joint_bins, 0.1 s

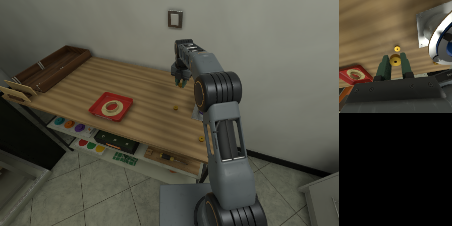R joints -8 44 60 0 74 -143, 638 81 162, 2 0 -100, -49 -87 -1, 25. Torso joints 477. Base. Head -2 50. Camera 17 164 661, 64 -2 -77, -4 -100 0

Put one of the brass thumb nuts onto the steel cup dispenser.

134 124 126 128 133 144 41 128 128 128 128 128 128
